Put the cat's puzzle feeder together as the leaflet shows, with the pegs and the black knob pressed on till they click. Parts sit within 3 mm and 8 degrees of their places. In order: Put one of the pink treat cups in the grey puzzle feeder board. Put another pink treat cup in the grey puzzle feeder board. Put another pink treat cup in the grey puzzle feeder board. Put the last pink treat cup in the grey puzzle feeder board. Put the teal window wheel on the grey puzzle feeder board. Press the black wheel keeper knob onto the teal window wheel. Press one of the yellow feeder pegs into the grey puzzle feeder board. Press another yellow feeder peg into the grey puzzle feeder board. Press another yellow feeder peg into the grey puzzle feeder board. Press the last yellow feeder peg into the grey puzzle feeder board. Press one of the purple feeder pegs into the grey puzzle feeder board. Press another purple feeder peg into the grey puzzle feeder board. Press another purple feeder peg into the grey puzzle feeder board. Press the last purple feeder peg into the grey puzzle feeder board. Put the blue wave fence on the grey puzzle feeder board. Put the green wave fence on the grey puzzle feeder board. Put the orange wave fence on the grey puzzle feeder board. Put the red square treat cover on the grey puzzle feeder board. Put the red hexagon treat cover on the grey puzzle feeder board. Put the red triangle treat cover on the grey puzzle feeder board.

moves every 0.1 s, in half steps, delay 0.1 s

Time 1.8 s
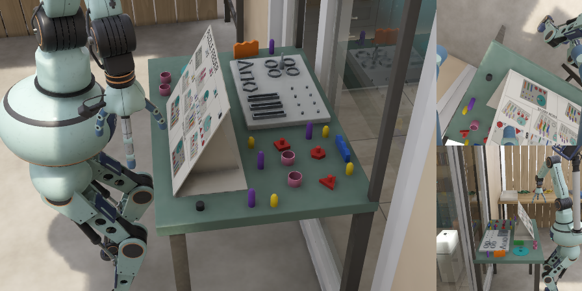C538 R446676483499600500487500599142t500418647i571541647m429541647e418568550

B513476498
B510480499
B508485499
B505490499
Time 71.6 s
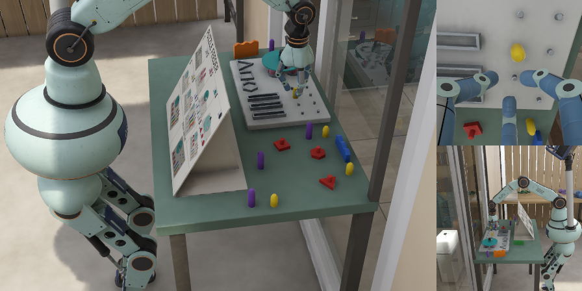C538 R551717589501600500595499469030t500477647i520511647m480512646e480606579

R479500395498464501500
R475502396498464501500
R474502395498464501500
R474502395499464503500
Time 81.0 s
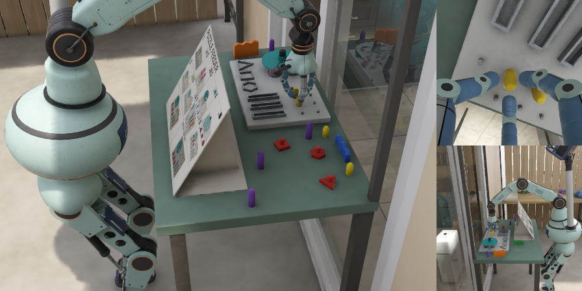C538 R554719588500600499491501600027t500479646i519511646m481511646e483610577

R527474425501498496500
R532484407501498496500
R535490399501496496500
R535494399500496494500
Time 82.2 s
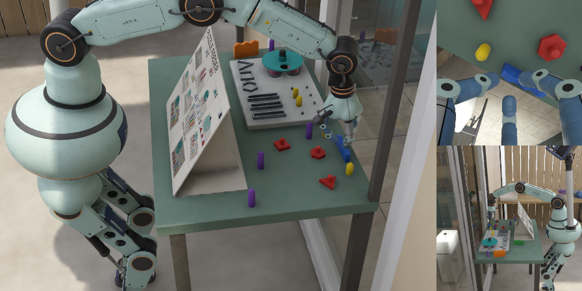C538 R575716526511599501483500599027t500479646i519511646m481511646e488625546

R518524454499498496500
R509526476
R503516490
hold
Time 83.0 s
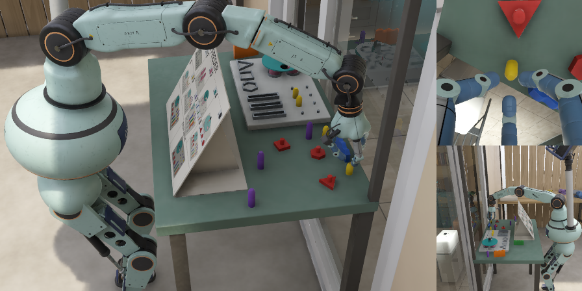C538 R578722517513599501482501598027t500479646i519511646m481511646e490636540

R503532501
R500528500t500504500i496498500m503498500
R498522501
R500516500i496498500m503498500
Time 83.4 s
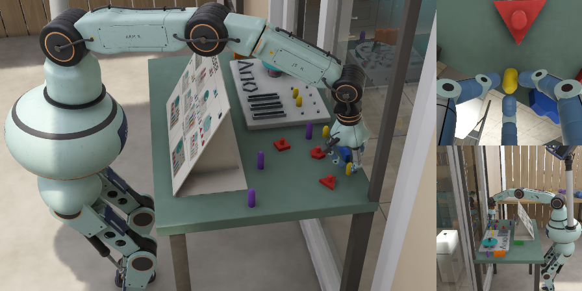C538 R579729517513599501482501598023t500481646i517510647m483510646e491641540

R500510500t500504500i496498500m504498500
R500504500i496498500
Rt500504501i496498500m504498501
Rt500501500i498499499m501499499
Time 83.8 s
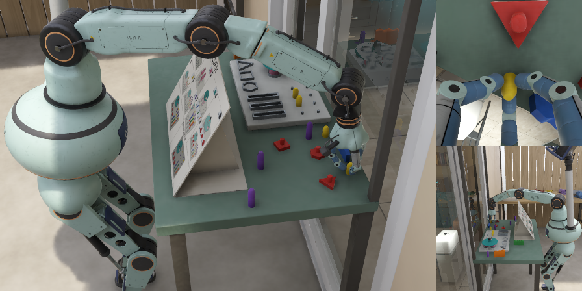C538 R579730517513599501482501598016t500484646i514508647m486508647e491642540

Rt500504497i493496496m506496496
Rt500508495i489493493m511494493
R500498500t500509496i488493493m512494494
R497480503t500508496
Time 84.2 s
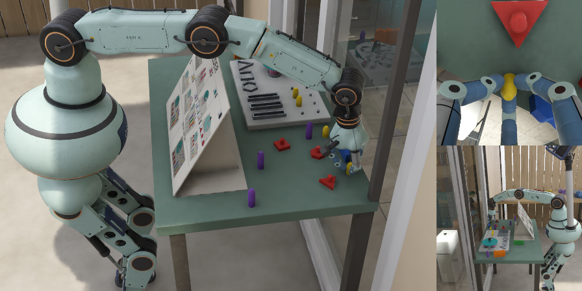C538 R579730517513599501482501598014t500485646i512507646m487507646e491642540

R491460510500498500500
R476448527500494500500m510494494
R464448550498490501500
R470464574499488503500
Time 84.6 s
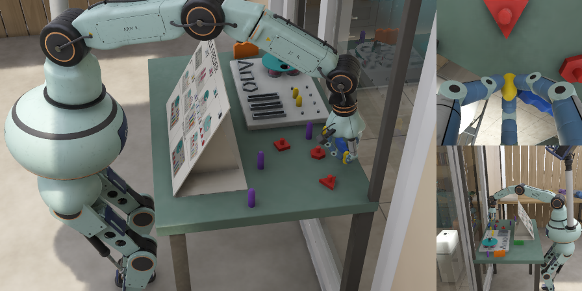C538 R575722521514599501479502598013t500485646i512507646m487507646e489631542

R481480593499488503500
R488492601499490503500t500507497i491494495m508496496
R491492604499490503500t500505498i493495496m507497497
R489494603499488503500
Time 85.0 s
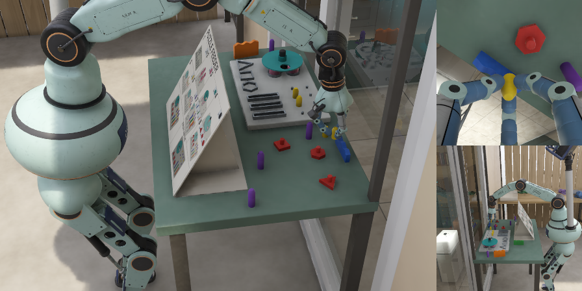C538 R571718542512599501471503596013t500485646i512507646m487507645e487618552

R488496601501488502500
R488498601501490502500
R489500599498488501500
R490504588498490501500
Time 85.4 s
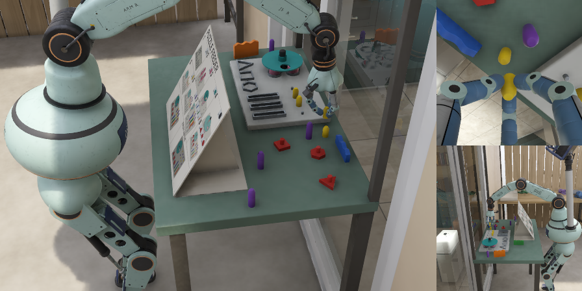C538 R569717565511599501463503593014t500485646i513507646m487507646e486614563

R490508571501492502500
R493514547
R496520527
R499514511502498499500t500507497i491495495m507496496
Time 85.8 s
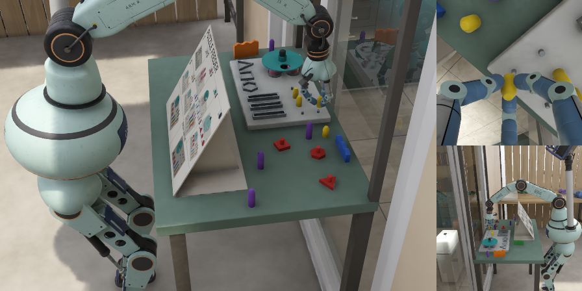C538 R567719578511599501458503591014t500485646i513507646m487507646e485614571

hold
R499500498500500500500m508495496
R500500500i491494495
hold
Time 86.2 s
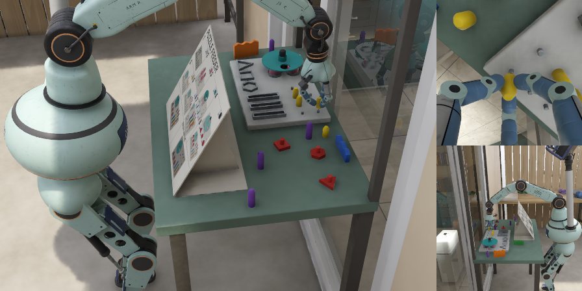C538 R567721579511599502457503590014t500485646i512507646m487507646e486615572

R500500500t500509495i488492493m511494494
R499506498499500503500t500516491i480488486m519489488
R500512500498500505500t500520488i474485481m525486483
R500516500
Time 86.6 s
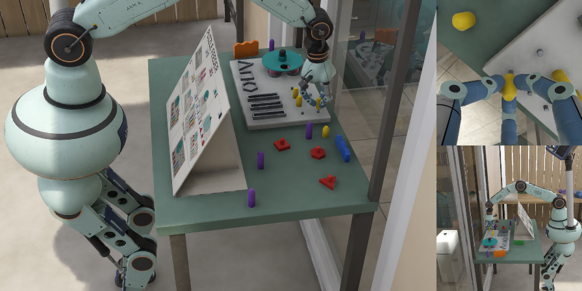C538 R567721579509600501457503590012t500486645i512507646m488507645e486616572

R500518500m524486483
R500516500t500517491i478486485m521488487
R500516500t500518490i477485483m522488485
R500522500t500520488i474484480m525486482
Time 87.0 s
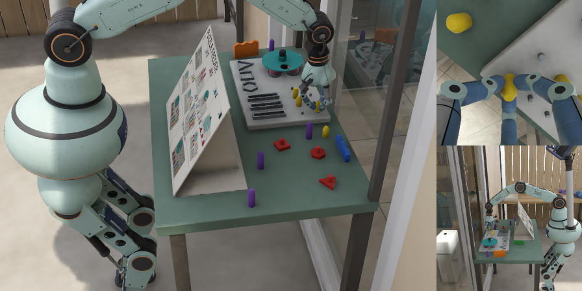C538 R567724579509600501457503590012t500486645i512507646m488507645e487618572

R500524500t500523486i471482477m528484479
R500522500i470482476m529484478
R500514500t500524485
R500506500
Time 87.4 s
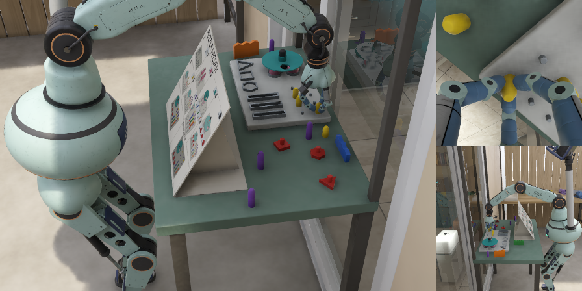C538 R567726579509600501457503590011t500486645i512507645m488507645e488619572

R500498500
R500498500
R500498500
hold
hold
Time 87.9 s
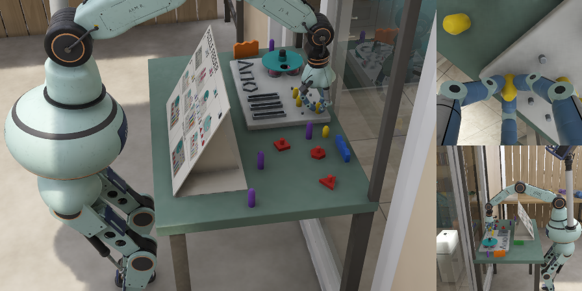C538 R567725579508600501457503590011t500486645i512507645m488507645e488619572

Rt500513494i483490490m516491491
Rt500499500i499500500m501500500
Rt500498500i502501500m498501500
Rt500497499i503502499m497502499
Ri502501499m498501499
hold
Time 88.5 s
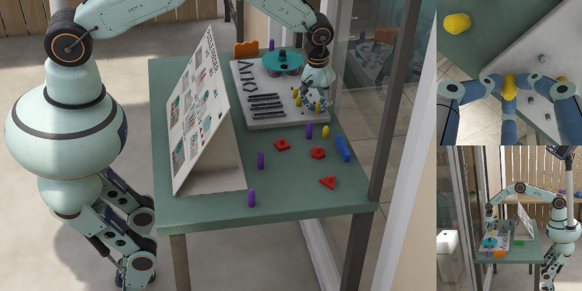C538 R567725579509600501457503590017t500483645i514508646m486508645e488619572

Rt500499501i502501501m498501501
Rt500498501i503502501m498501501
Rt500497501m498502501
Rt500497501m498501501
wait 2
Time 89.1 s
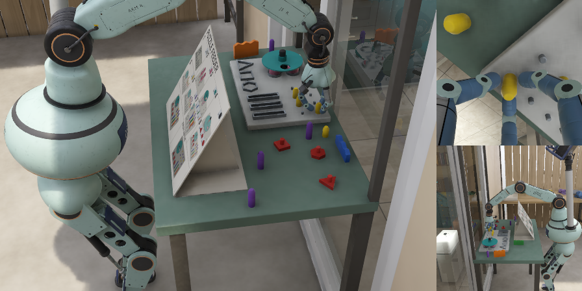C538 R567725579509600501457503590025t500479646i518510646m482510646e488619572

R500478500m499501500
R501460497t500498500i502501500m498501500
R502458489500506500500m498501500
R505472477501514504500
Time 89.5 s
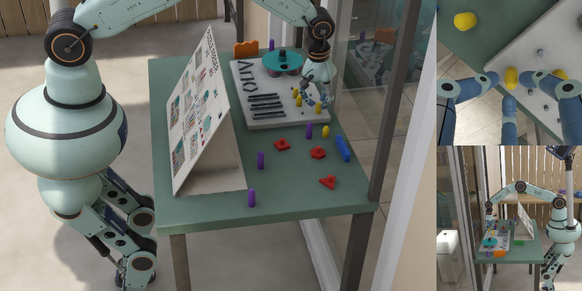C538 R567720578509600501458503591028t500478646i519511646m481511646e486616572

R508484461502522506500
R508498451500530506500
R508506442500534506500
R506510443501532508500
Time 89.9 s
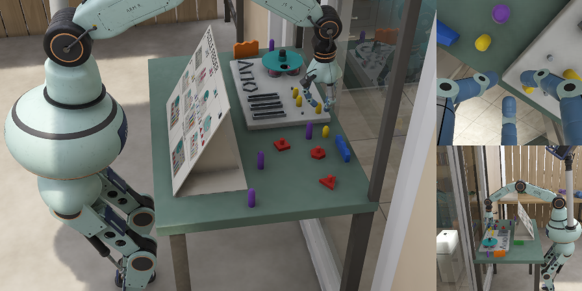C538 R569717569505600500476501597030t500477646i520512646m480511646e487617568

R505508447500530506500
R504508456499526504500
R502512470499516503500
R501520485499508503500
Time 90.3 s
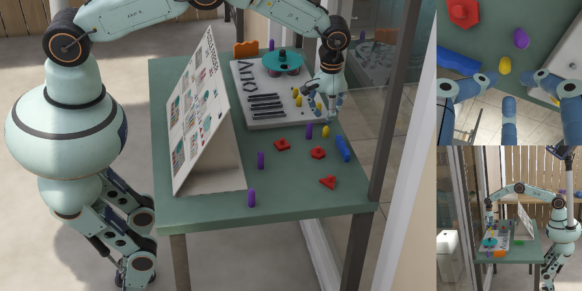C538 R569719559501600500497500600030t500477646i520512646m480511646e489622563

R502516493
R501506497500502500500
hold
hold
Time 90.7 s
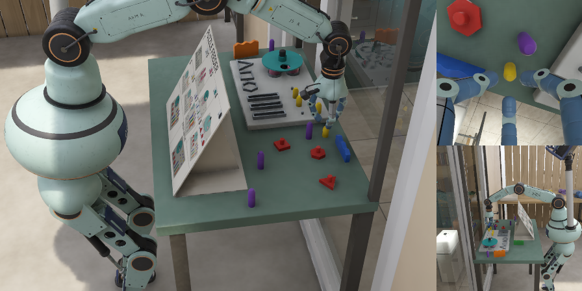C538 R569721557500600499500501600030t500477646i520512646m480511646e490625562

R500516500
R501530502
R499532503
R500526500t500504500i496498500m504498500
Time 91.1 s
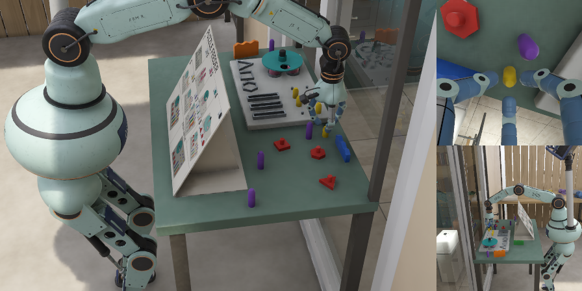C538 R569726557500600499500501600030t500477646i520512646m480511646e491627562

R500522500
R500518500t500504500i496498500m504498500
R500510500t500504500i496497500m504498500
Rt500504500i496497500m504498500
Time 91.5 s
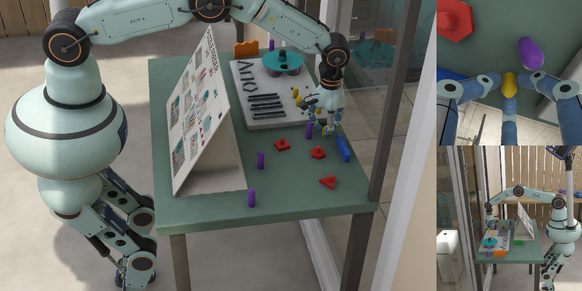C538 R569730557500600499500501600021t500481646i516509647m484509647e492630562

Rt500504500i496497500m504498500
Rt500504500i495498500m504497500
Rt500502499i497498498m503498498
R500500500t500505497i492496495m508496495
R501496502t500509495i488493492m512493492
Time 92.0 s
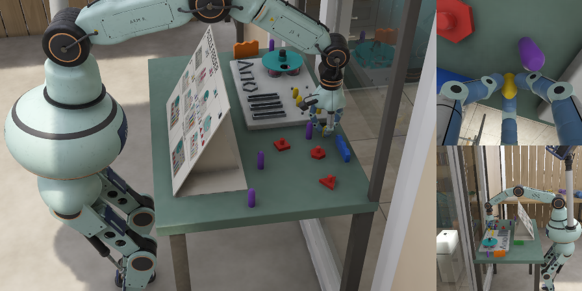C538 R569730557500600499500501600015t500485647i513508647m486508647e492630562

R500478506500502500500
R500456517500508500500
R497438539500518500500m511494494
R494430563500528500500
